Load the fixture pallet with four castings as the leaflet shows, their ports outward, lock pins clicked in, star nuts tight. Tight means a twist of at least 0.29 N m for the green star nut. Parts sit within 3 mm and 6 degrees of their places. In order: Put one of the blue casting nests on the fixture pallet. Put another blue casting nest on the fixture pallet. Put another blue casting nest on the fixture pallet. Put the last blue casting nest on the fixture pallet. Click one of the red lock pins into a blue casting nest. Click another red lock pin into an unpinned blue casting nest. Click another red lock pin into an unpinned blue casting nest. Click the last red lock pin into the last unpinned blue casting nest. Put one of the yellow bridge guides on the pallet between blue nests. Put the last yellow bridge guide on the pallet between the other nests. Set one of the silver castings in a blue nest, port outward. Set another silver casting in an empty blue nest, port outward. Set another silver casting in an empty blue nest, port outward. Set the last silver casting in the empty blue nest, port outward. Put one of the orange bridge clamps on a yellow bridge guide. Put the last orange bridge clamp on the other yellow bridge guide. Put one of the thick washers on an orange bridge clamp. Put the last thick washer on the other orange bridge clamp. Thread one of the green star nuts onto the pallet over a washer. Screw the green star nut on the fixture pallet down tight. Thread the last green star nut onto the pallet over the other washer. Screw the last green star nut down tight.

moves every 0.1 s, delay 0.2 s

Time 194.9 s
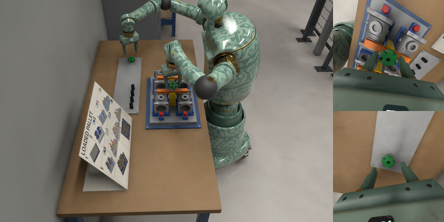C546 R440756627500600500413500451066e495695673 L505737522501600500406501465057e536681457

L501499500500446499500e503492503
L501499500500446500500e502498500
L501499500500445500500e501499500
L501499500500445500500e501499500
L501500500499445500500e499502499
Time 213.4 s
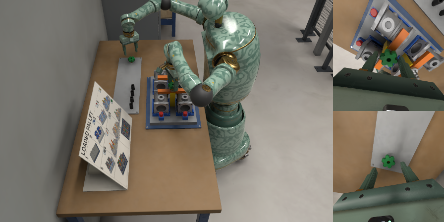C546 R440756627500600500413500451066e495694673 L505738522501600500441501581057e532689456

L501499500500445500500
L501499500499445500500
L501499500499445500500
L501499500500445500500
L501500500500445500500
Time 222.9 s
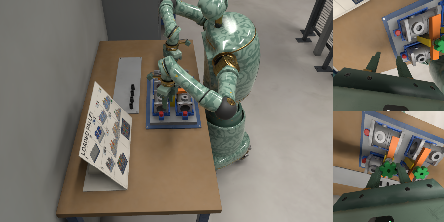C546 R504729550500600499552499415043e499674623 L498730482500600500553500585046e556700445

R501502501
R502505501501500501500
R502506500
R501505500
R500506500
R500505500
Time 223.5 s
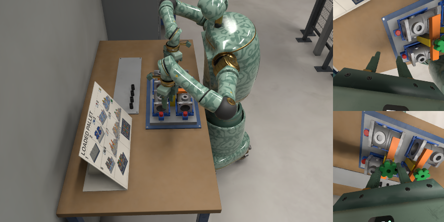C546 R504731551500600500552501415043e498675622 L498730482500600500553500585046e556700445

R501503500
hold
hold
hold
R501502501
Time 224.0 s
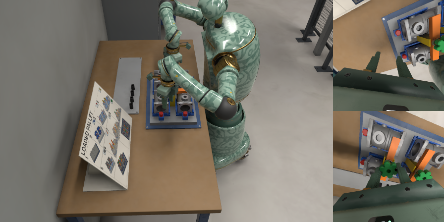C546 R504733550500600500552501415043e498675622 L498730482500600500553500585046e556700445

R501505501
R500507500
R501506500
R501505500500500500500
hold
hold
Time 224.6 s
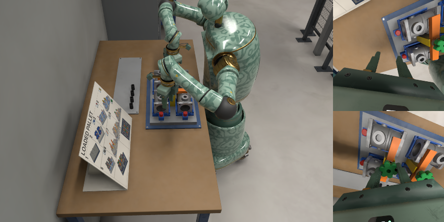C546 R504735551500600500552500415043e497676622 L498730482500600500553500585046e556699445

R501505500500522500500
R501505500500545500500e496509500
R501505500500554500500
R501505500499555500500
R501504500499555500500
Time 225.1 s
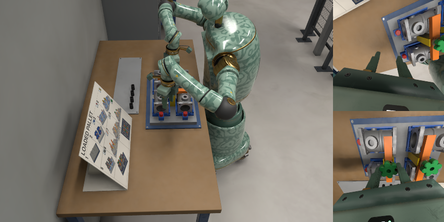C546 R504735551500600500502500400043e497678622 L498730482500600500553500585046e556700445

R501504501499555501500
R501504501499555501500
R501504501499555501500e496510501
R501504501499555501500e496510500
R502504501499555501500e496510501
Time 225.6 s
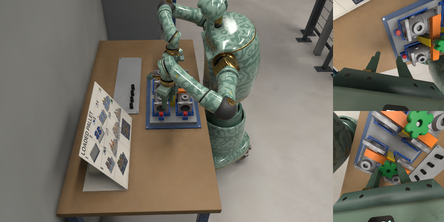C546 R504735550500600500421501438043e496680622 L498730482500600500553499585046e556700445

R502504501500555501500e496511501
R502503501500555501500
R503503502500555501500
R503503501500555501500
R503503501500555501500
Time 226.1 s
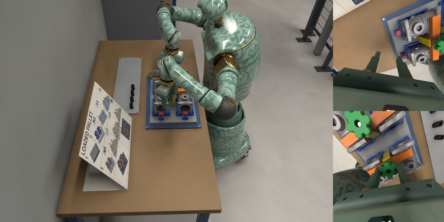C546 R504735550501600500411501545043e494685622 L498730482500600500553499585046e556700445

R503503501500554501500
R504503501500554501500e497513498
R504502501500555501500e497514497
R504502500500555501500
R504502500500554501500
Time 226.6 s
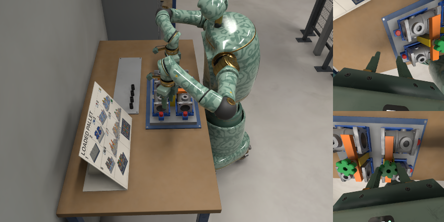C546 R503735551500600500482501598043e493689622 L498730482501600500553499585046e556699445

R504502500500554500500
R504502500500555500500
R504502499500555500500
R504501499500554500500e499516495
R504501499500554500500
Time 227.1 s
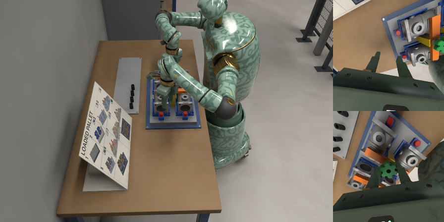C546 R503735551500600500582500558043e492695620 L498730482501600500553500585046e556700445

R503501499499551500515
R503501498499532500514
R503501498500512501500
R501500500
R500500501500496500500
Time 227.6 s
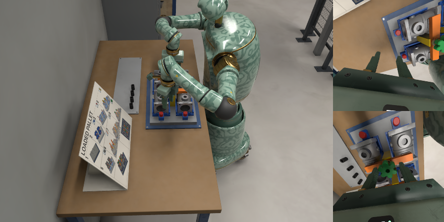C546 R504735550500600500600500492057e492700618 L498730482500600500553500585046e556699445

R500500501500477500500
R500499500500457500500
R500499500500447499500
R500499501500445499500
R501499501500446500500e501490503
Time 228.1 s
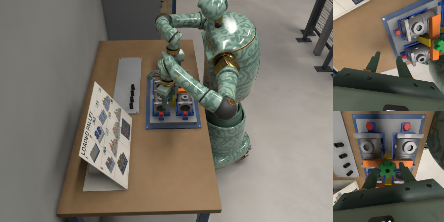C546 R504735550500600500594500535057e492698619 L498730482500600500553500585046e556699445

R501499500500446500500
R500500500500446500500
R500500500500446500500
R501499500500445500500
R500499501500445500500e502491500
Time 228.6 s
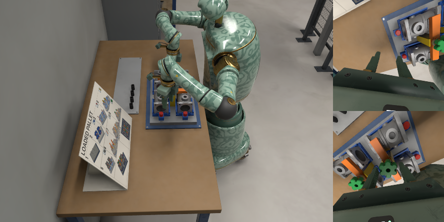C546 R504735551500600500507500600057e493690621 L498730482500600500553500585046e556699445

R500499501500445500500
R500499500500446500500
R501499500500446500500
R501499500500445500500
R500500501500445500500e501496501
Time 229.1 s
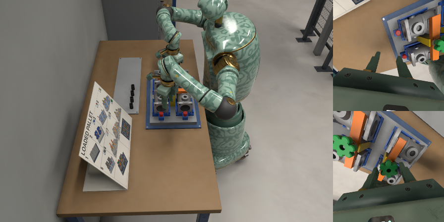C546 R504735550500600500424500566057e494686622 L498730482500600500553500585046e556699445

R500500501500445500500
R500500501501446500500
R500499500501446500500
R501498500500446500500
R501499500500446500500
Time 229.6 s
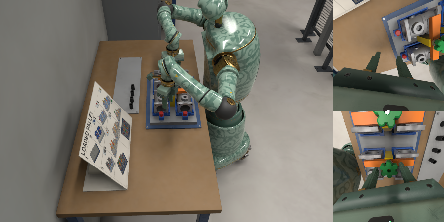C546 R504735551500600501405500468057e495682622 L498730482500600500553500585046e556699445

R500500501500445500500
R500500500500445499500e501498499
R501499500501446499500
R501499500501445500500
R500499500500445500500
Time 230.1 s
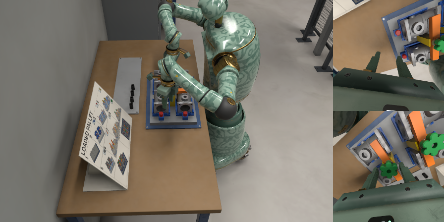C546 R504735551500600500479500402057e496679622 L498730482500600500553500585046e556699445

R500499501500449500500
R500499501500469500500
R501500500500489500500
hold
hold
